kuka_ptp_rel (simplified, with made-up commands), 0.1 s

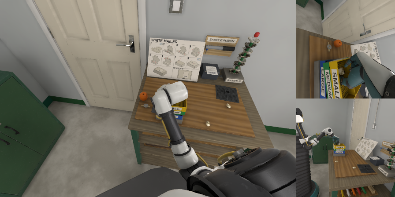R joints 6 7 121 -7 -88 -18, 440 -313 149, 5 -39 -92, 99 16 -2, 21, tips 15 21 124, 15 71 126, 6 43 74, -10 40 66, -22 39 59. Torso joints 445. Base. Head -24 49. Camera 63 -36 694, 60 -27 -76, -41 -91 0

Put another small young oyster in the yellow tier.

PTP_REL {A1 0.90, A2 -0.20, A3 0.81, A4 -0.12, A5 -1.67, A6 -0.39}
GRIP(22.8)
